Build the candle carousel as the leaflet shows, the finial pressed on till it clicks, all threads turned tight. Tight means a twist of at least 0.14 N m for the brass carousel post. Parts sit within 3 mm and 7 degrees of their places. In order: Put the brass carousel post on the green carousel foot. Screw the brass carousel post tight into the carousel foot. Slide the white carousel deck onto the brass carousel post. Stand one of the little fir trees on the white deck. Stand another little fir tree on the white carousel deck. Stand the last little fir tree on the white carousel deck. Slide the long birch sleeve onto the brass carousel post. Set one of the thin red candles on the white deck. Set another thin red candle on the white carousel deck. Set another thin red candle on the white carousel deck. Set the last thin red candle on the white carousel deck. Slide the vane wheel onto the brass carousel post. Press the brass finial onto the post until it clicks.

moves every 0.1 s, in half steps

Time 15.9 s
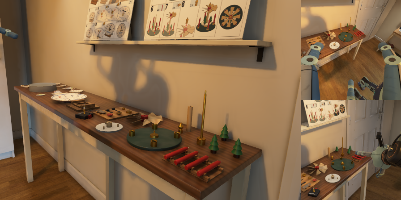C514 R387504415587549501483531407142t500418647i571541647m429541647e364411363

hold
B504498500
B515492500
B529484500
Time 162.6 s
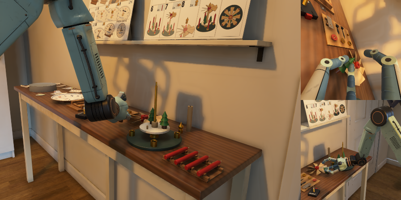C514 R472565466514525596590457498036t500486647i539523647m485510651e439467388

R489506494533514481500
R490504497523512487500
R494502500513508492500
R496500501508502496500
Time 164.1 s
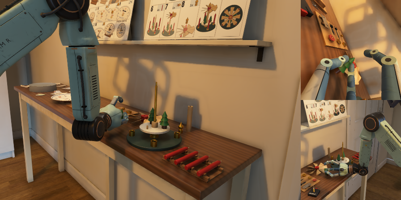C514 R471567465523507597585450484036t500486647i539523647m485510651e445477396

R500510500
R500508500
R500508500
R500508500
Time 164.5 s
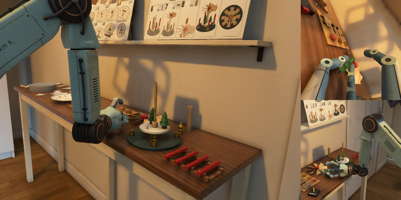C514 R471568465523507597585450483035t500486646i539523647m486510651e446479397

R500498500
Rt500497501
Rt500495501
hold
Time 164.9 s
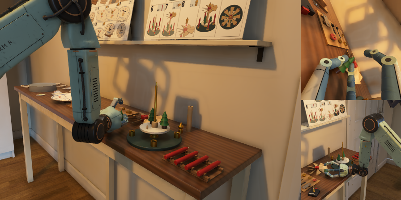C514 R471568465523507597585450484036t500483647i539523647m486508650e446479397

Rt500499499
Rt500503498m503495499
Rt500507497
R499502496499502502500
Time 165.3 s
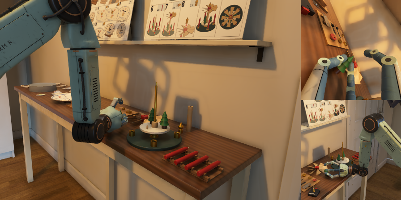C514 R471568465523507597585450484036t500481647i539523647m487507650e446479397

R498502493
R498500493
R500500494t500502500
R500500494t500503501
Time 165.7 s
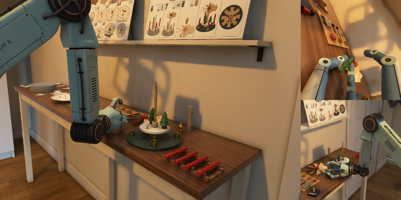C514 R470568464524507597585451483036t500483646i539523647m487508651e446478397

R500502494t500505501
R498502493t500507499
R498502493t500508497
R500502494t500507495
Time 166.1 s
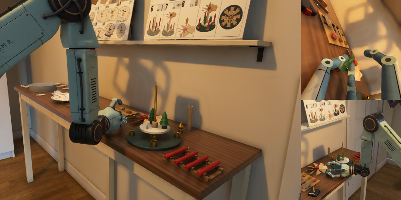C514 R470568462524507597585451483035t500485648i539523647m487509651e446478396

R500502494
hold
hold
hold
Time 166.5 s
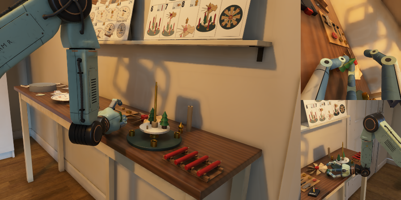C514 R470569461524507597585451483034t500486646i539523647m487510651e447478396

Rt500499501m502496499
Rt500499500m500499500
Rt500498500i502501500m498501500
R500500500t500496499i504502500m496502499
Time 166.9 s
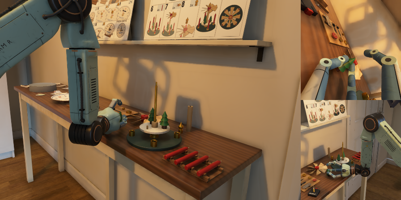C514 R470568461524507597585451483036t500485646i539523647m486511652e447478396

Rt500484500i509505500m488506497
Rt500476500i511507500m475512494
Rt500483501i506504500m482508497
Rt500493500i500500499m491503498
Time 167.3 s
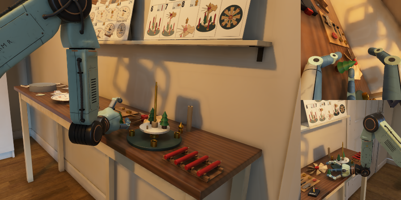C514 R470568461524507597585451483072t500463646i549529647m468520647e447478396

Ri495497500m500499500
Ri493496500
Ri492495500
Ri492495500
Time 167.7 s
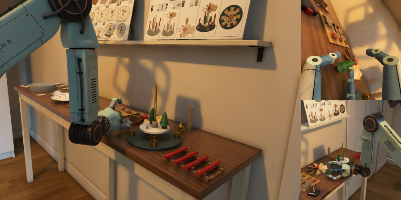C514 R470568461524507597585451483067t500463646i543525647m467519647e447478396

Ri491495500
Ri492495500
hold
hold
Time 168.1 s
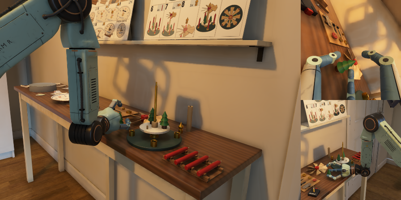C514 R470568461524507597585451483059t500463646i533519647m468519647e447478396

R497496489
R493490477
R491484463
R491482457
